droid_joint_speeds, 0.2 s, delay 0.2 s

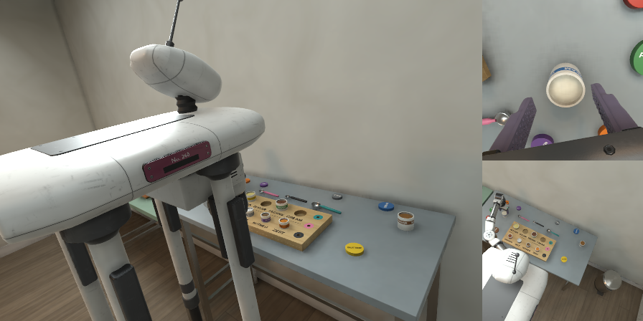R joints -76 93 88 62 -92 -93 13, 706 453 85, 1 -2 -100, 0 100 -2, 68. Torso joints 670. Base. Camera -254 -603 649, 66 68 -31, 67 -72 -16

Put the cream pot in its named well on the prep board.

[0.00, 0.00, 0.00, -0.01, 0.00, 0.00, 0.01, 0.38, 0.000, 0.000, 0.000, 0.00]
